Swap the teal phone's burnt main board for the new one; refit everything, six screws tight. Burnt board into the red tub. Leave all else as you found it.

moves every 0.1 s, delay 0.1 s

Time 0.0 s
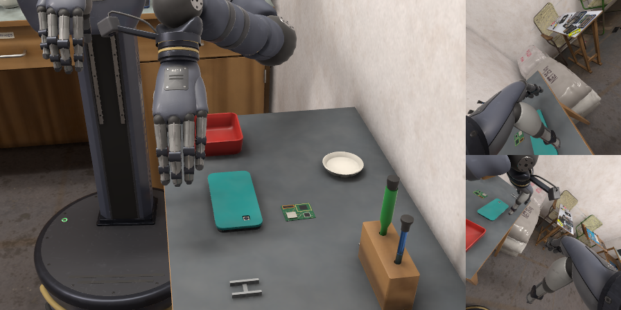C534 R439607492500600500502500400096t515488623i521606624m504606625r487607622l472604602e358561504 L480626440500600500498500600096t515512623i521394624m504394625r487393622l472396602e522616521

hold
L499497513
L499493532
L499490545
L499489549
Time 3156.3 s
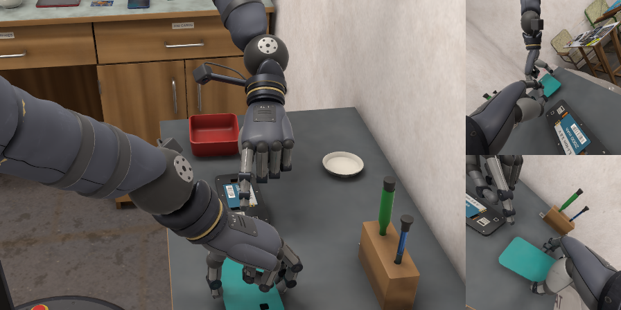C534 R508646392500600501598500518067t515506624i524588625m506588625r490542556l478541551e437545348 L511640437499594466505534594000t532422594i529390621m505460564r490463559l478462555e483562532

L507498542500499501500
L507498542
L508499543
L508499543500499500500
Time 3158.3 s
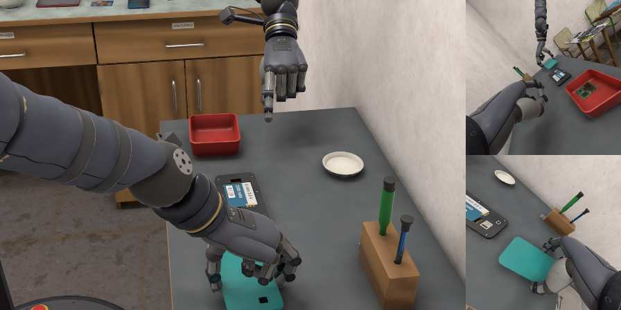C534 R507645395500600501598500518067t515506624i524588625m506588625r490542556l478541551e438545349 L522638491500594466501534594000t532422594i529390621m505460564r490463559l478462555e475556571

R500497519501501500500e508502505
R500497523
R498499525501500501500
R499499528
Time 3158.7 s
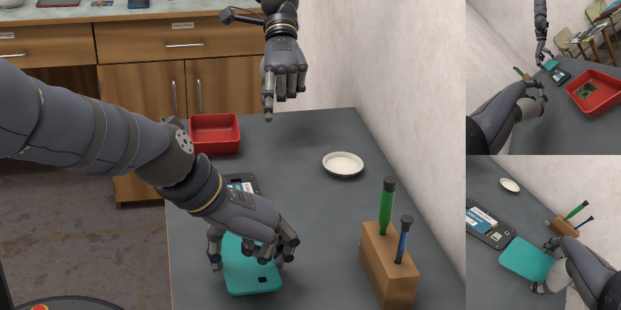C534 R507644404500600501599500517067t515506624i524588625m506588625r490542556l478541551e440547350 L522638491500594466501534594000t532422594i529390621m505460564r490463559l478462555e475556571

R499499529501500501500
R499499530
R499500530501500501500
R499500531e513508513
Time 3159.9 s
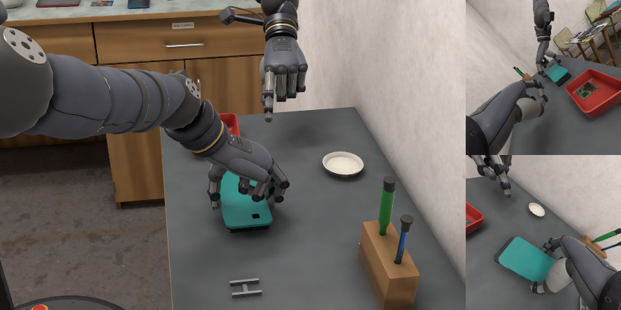C534 R507645438497600505599502516067t515506624i524588625m506588625r490542556l478541551e453559366 L522638491500594466501534594000t532422594i529390621m505460564r490463559l478462555e475556571

R499503506
hold
hold
hold
hold
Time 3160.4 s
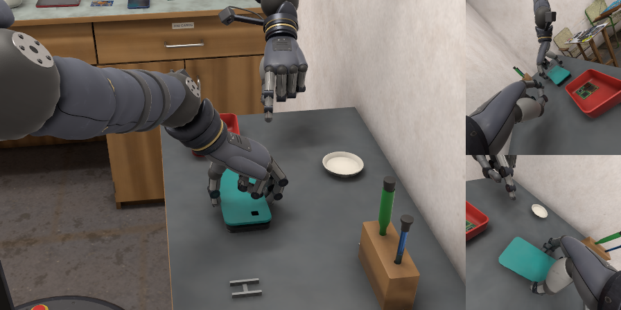C534 R507646439497600506599502516067t515506624i524588625m506588625r490542556l478541551e453560367 L522638491500594466501534594000t532422594i529390621m505460564r490463559l478462555e475556570

hold
R500501500501500500500
R500502500501500499500
R500502500
R500502500501500499500
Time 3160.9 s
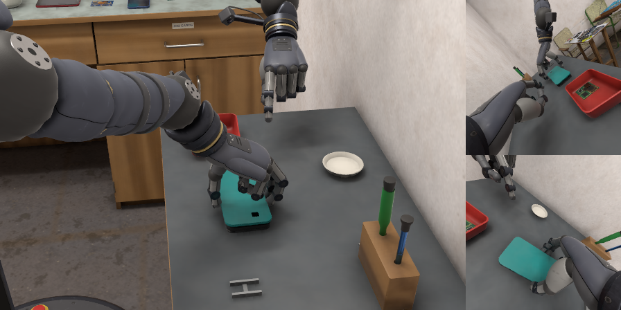C534 R507647439498600506599501516067t515506624i524588625m506588625r490542556l478541551e453560367 L522638491500594466501534594000t532422594i529390621m505460564r490463559l478462555e475556570

R500502500501500499500
hold
hold
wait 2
R499500500499500499500
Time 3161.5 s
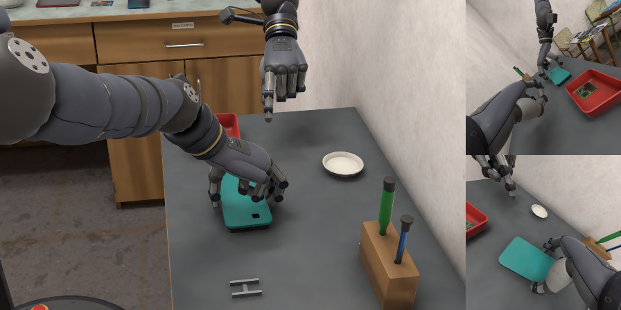C534 R507647439499600507599500516067t515506624i524588625m506588625r490542556l478541551e452561367 L522638491500594466501534594000t532422594i529390621m505460564r490463559l478462555e475556571

R499501500
hold
R500501500
R500501500
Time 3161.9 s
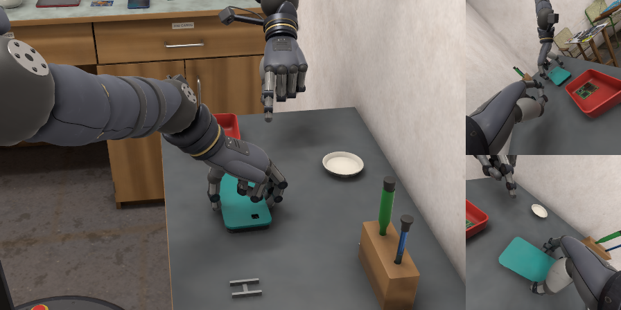C534 R507648439500600506599499516067t515506624i524588625m506588625r490542556l478541551e452562367 L522638491500594466501534594000t532422594i529390621m505460564r490463559l478462555e475556571

R500501500
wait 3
R500500500
hold
hold
Rt500505500i500497500m500497500
Rt500501500i500500501m500499500
Rt500499500i500502500m500502500
Rt500497500i500503500m500503500
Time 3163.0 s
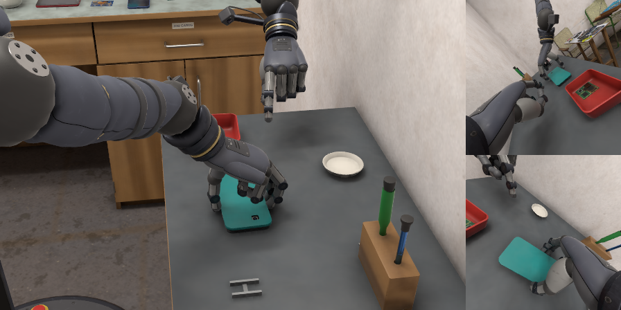C534 R507648439500600506599499516069t515504624i524589626m506588625r490542556l478541551e452562368 L522638491500594466501534594000t532422594i529390621m505460564r490463559l478462555e475556571

Rt500496500i500504499m500504500
Rt500495500i500505500m500504500r500499502l500499501
Rt500497500i500503500l501497503
Rm500502500r500499506l501498505
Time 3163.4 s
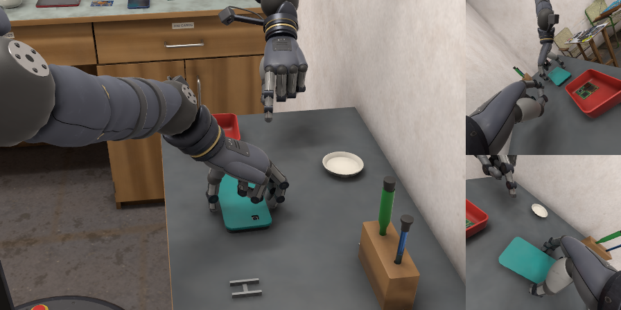C534 R507648439500600506599499516078t515500624i524594625m506593625r490541557l478541552e452562368 L522638491500594466501534594000t532422594i529390621m505460564r490463559l478462555e475556571

Rr500499504
hold
Rr500500502l500500502
Rr500500502
Rr500500502l500500502
Rr500500502
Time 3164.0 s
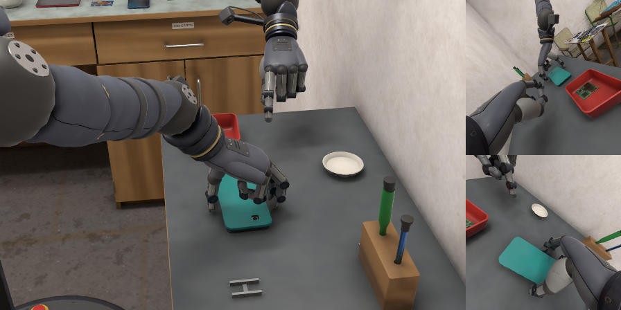C534 R507648439500600506599499516080t515499624i524594625m506594625r490540563l479539557e452562368 L522638491500594466501534594000t532422594i529390621m505460564r490463559l478462555e475556571

Rr500500502l500500502
R500498500r500500502
R500493500e504494498
R499490502499500500500
R499491506498500500500
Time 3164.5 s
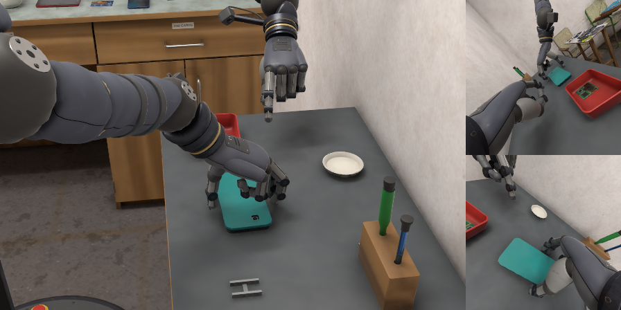C534 R507646439500600506599499516080t515499624i524594625m506594625r490540566l478539560e453560367 L522638491500594466501534594000t532422594i529390621m505460564r490463559l478462555e475557571

R498495510496500500500
R499497511495499500500
R499498509
hold
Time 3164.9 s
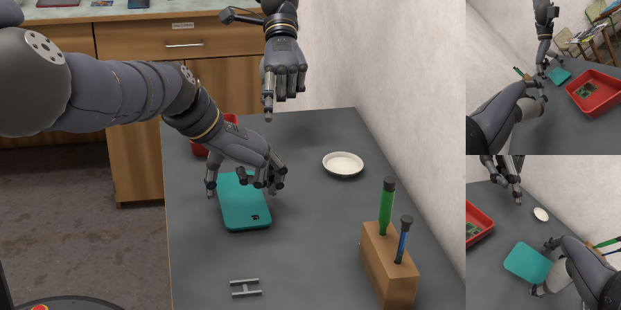C534 R506644443500600501599500517080t515499624i524594625m506594625r490540566l478539560e456561370 L522638492500594465501535594000t532422594i529390621m505460564r490463559l478462555e475556571

hold
hold
hold
Rt500504500i500496500m500496500
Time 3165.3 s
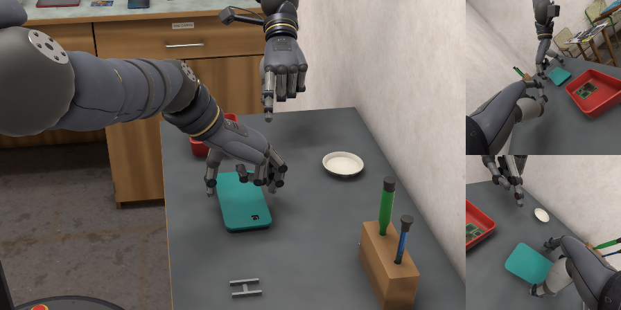C534 R506644443500600501599500517080t515499624i524594625m506594625r490540566l478539560e456561370 L522638491500594466501534594000t532422594i529390621m505460564r490463559l478462555e475556571

R500500500499500499500t500512500i500488500m500488500
Rt500512500i500488500m500488500
R499500501500500500500t500512500i500488500m500488500
Rt500511500i500490500m500490500
R500500500t500504500i500495500m500495500
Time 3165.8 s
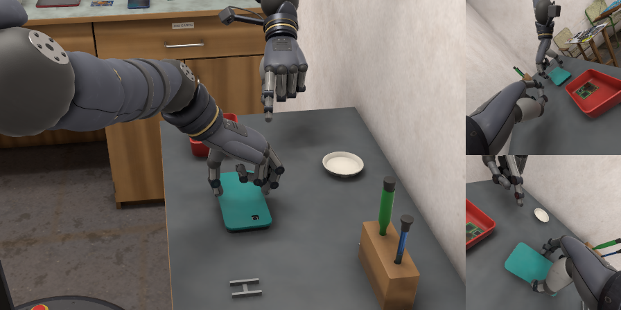C534 R506644443500600500599500517056t515511624i524582625m506582625r490540566l478539560e456561370 L522638491500594465501535594000t532422594i529390621m505460564r490463559l478462555e475556571

Rt500502500i500496500m500496500
Rt500503500m500498500
Rt500506499i500496499m500496499l501500499
Rt500502500i500499500m500499500l501500500
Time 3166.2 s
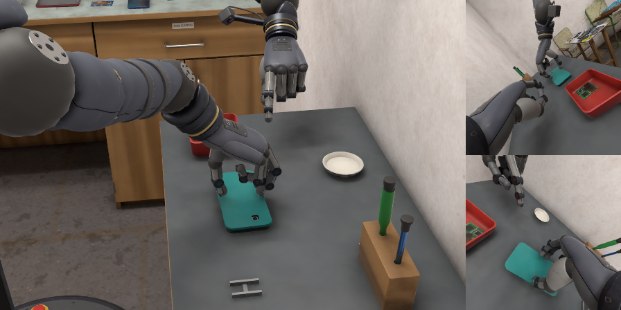C534 R506644443500600500599500517042t515517624i524575625m506575625r490540566l478539560e456561370 L522638491500594465501535594000t532422594i529390621m505460564r490463559l478462555e475556571

Rt500507499i500496499m500496499
Rt500499500i500501500m500501500
Ri500501500
hold
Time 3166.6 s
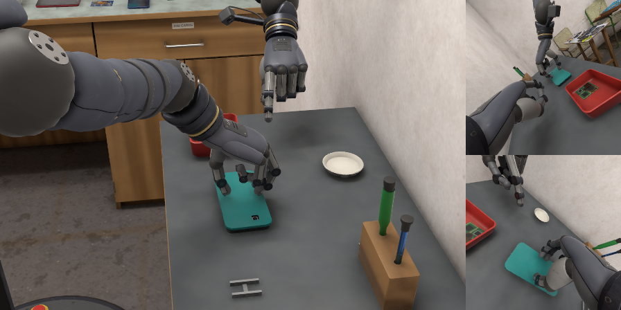C534 R506644443500600500599500517036t515522624i524573625m506573625r490540566l479539559e456561370 L522638491500594466501534594000t532422594i529390621m505460564r490463559l478462555e475556571

hold
hold
R500502500
R500504500
R500504501
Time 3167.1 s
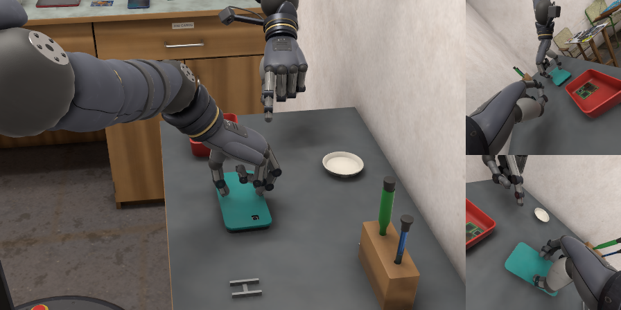C534 R506645443500600500599500517039t515520624i524574625m506574625r490540566l479539559e456561370 L522638491500594466501534594000t532422594i529390621m505460564r490463559l478462555e475556571

R500504501
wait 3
R500502499
R500503499t500500501
R500504499
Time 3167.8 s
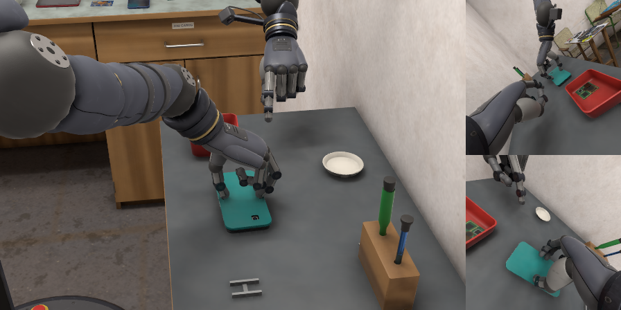C534 R506646444500600500599500517040t515519624i524574625m506574625r490540566l479539559e455562371 L522638491500594466501534594000t532422594i529390621m505460564r490463559l478462555e475556571

R500506499t499500501
R499508499
R499510499
Rm500500501
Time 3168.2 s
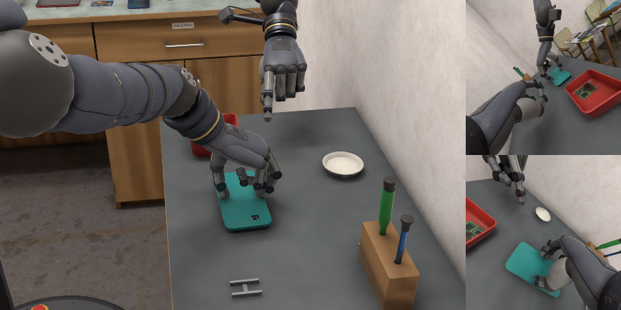C534 R507646444500600500599500517040t515519625i524574625m506574625r490540566l479539559e456562371 L522638491500594465501535594000t532422594i529390621m505460564r490463559l478462555e475556571

Ri500501501
Rt501500500
hold
Rm500501500
R499508498t502501500
R499506498i500502500
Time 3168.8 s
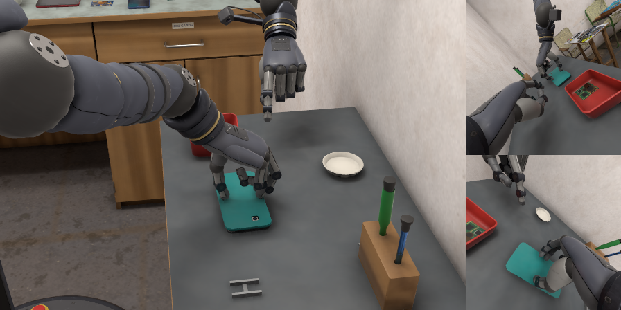C534 R507646444500600501599500517040t514519624i524573626m506574625r490540566l479539559e456562372 L522638491500594465501535594000t532422594i529390621m505460564r490463559l478462555e475557571

R499504498
R499502498
R500501498t502501500
R500499499
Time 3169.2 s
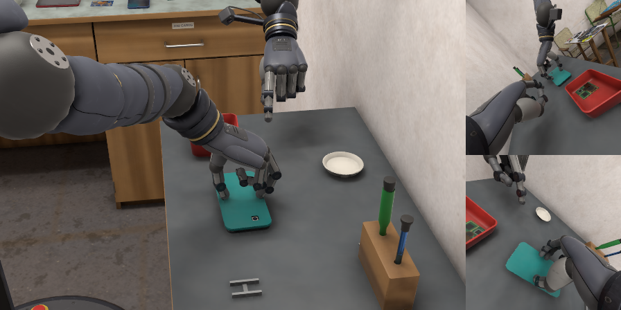C534 R506646444500600500599500517040t515519624i524575625m506575625r490540566l479539559e455562371 L522638491500594465501535594000t532422594i529390621m505460564r490463559l478462555e475557571

R500496499
R500494500
R500491500t499500500i500499500e503494498
R500489501e504492497
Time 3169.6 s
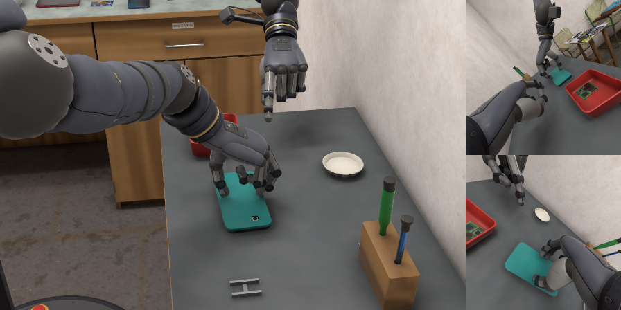C534 R506644443500600500599500517040t516520624i524575626m506575625r490540566l479539559e455562371 L522638491500594466501534594000t532422594i529390621m505460564r490463559l478462555e475556571

R500485500
R499484500
R500489500
hold
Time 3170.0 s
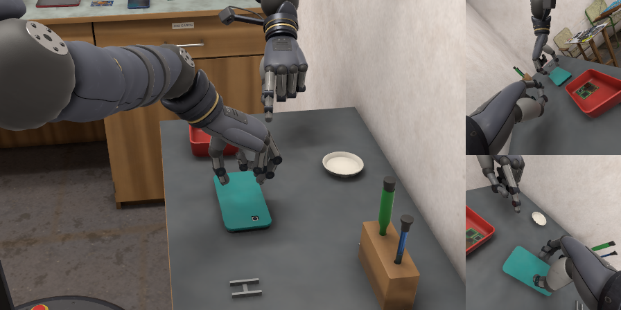C534 R506638444500600500599500517040t515520624i524574625m506575625r490540566l479539559e456558369 L522638491500594465501535594000t532422594i529390621m505460564r490463559l478462555e475556571

R500500500
hold
R499498500t500495500i500504500m500504500 L499499500
R496485500t500487500i500512500m500512500 L497492500
R492472499t500479500i500520500m500520500 L495484500
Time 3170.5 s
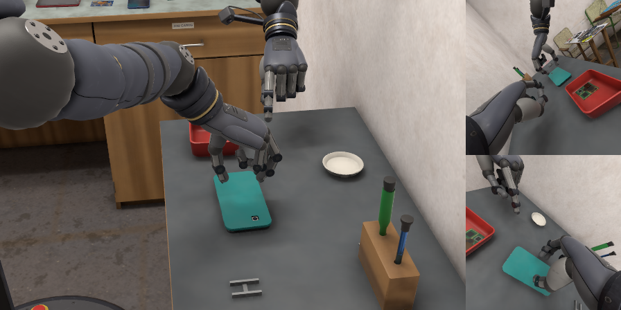C534 R506637443500600500599500517043t515518624i524576626m506577625r490540566l479539559e456558369 L522637491499594465501535594000t532422594i529390621m505460564r490463559l478462555e475556571

R484467496t500475499i500525499m500525500 L494479500
R475469493t500481499i500516500m500519500e492485483 L493479500
R468474490i500508500e488486481 L494479500
R464478487i500503500e483489480 L494480500
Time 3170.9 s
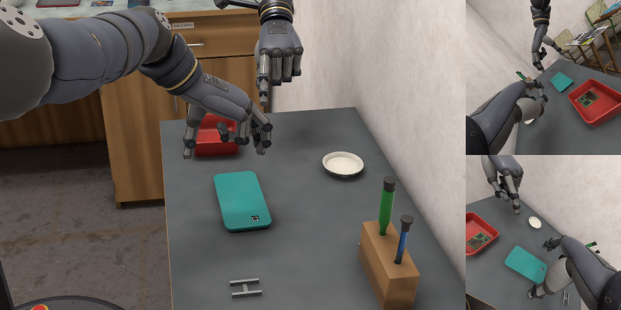C534 R496622441500600500599500517096t515490624i524602625m506604626r490540566l479539559e453551361 L519627491500594466501534594000t532422594i529390621m505460564r490463559l478462555e475549577

R462480486e480491480 L494480500
R462480487e480491481 L494481499
R462480487e479491482 L497488500
R464481488e480491484 L499496500
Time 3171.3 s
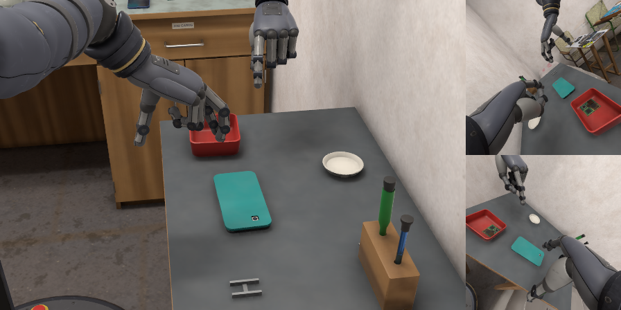C534 R482614436500600500599499517096t515490624i524602626m506604625r490540566l479539559e446548354 L517620491500594466501534594000t532422594i529390621m505460564r490463559l478462555e474545580

R478488493
hold
R500501500
hold
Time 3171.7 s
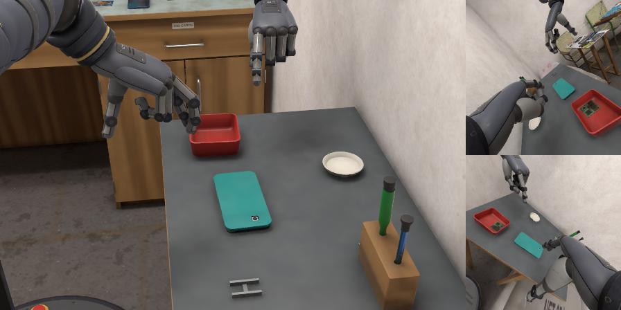C534 R474610434500600500599500517096t515490624i524602626m506604625r490540566l479539559e440546350 L517620491500594466501534594000t532422594i529390621m505460564r490463559l478462555e474544581

hold
hold
Lt500502502i499501501m500500501
Lt499516516i497502501m500502512r500501504l500501501
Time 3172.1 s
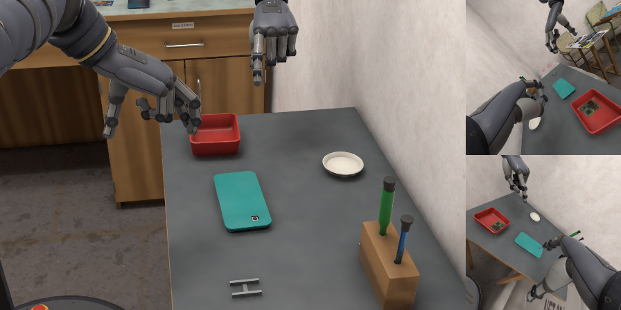C534 R474610434500600500599500517096t515490624i524602626m506604625r490540566l479539559e440546350 L517620491500594466501534594000t532422594i529390621m505460564r490463559l478462555e474544581

Lt494543530i495503503m500490540r500502526l502504514
Lt489570529i493503503m499459557r498473558l500495540
Lt486571515m499435548r497437558l496461552
Lt487553501i497503501m499443523r498435537l491431534
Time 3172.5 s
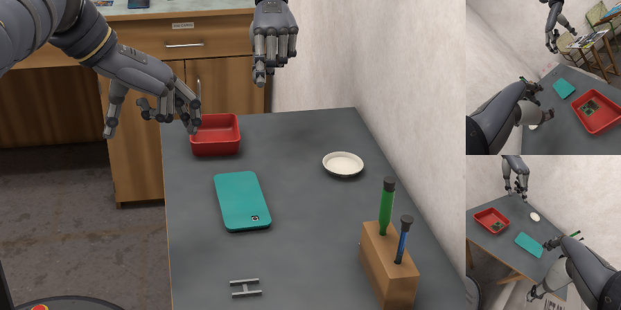C534 R474611434500600500599500517096t515490624i524602626m506604625r490540566l479539559e440546350 L517620491500594466501534594040t526472626i523393624m505441614r489457602l477466582e474544581

Lt492528495m499468503r499456508l496442511
Lt496512497m500488499r500481498l496466494
Lr500490498l500488495
Lm500498500
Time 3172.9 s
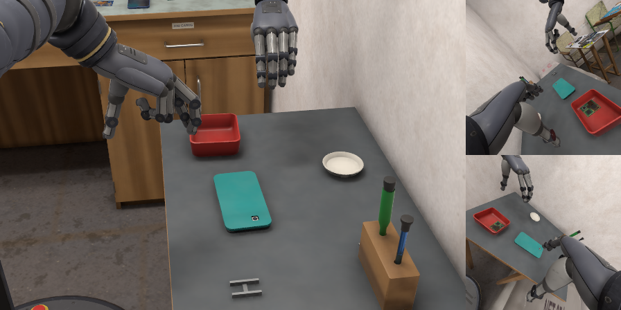C534 R474610434500600500599500517096t515490624i524602626m506604625r490540566l479539559e440546350 L517620491500594466501534594096t515512623i521394624m504394625r487396622l472398603e474544581

hold
hold
hold
hold
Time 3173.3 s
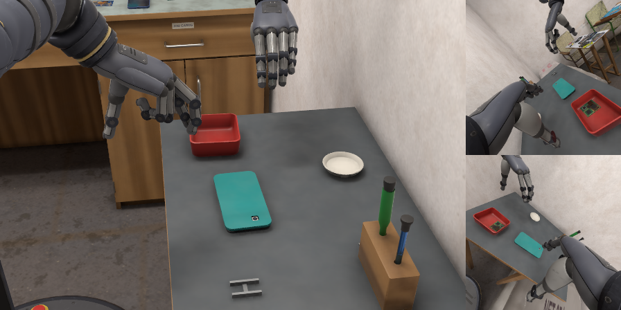C534 R474610434500600500599500517096t515490624i524602626m506604625r490540566l479539559e440546350 L517620491500594466501534594096t515512623i521394624m504394625r487393622l473397603e474544581

hold
hold
hold
hold
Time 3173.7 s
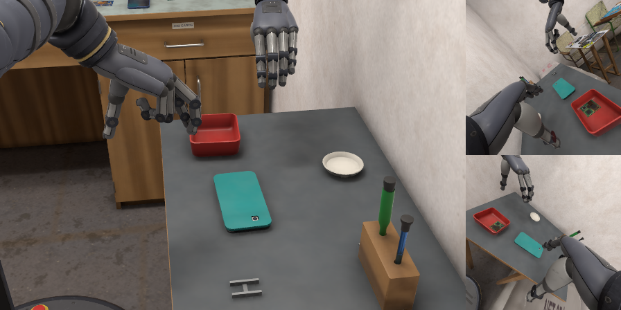C534 R474610434500600500599500517096t515490624i524602626m506604625r490540566l479539559e440546350 L517620491500594466501534594096t515512623i521394624m504394625r487393622l473397603e474544581

done
